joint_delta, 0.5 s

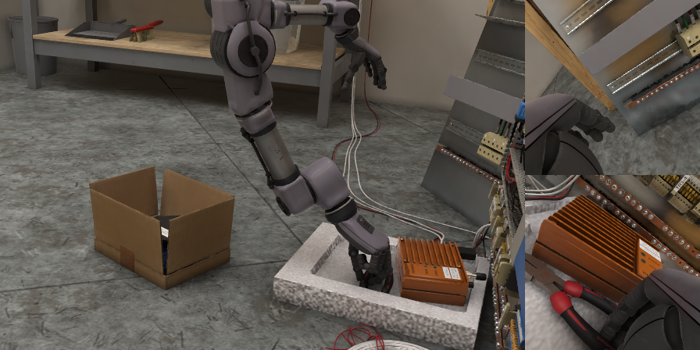R joints 0 3 28 -90 -22 128, 336 -309 51, 0 0 -100, 74 -68 0, 8, tips 15 37 124, 22 60 126, 5 61 125, -11 40 66, -27 38 59. L joints 23 -10 67 -12 -54 5, 617 187 326, 0 0 -100, -100 0 0, 96, tips 15 12 123, 26 -105 124, 5 -106 125, -16 -106 122, -40 -102 103. Torso joints 23. Base. Camera -349 -1236 662, 40 85 -34, 91 -41 5

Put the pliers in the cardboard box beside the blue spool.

R372469791691430242492t505539477i498475488m500481490r500500494l500500496 L501499498499501501500 B500500500
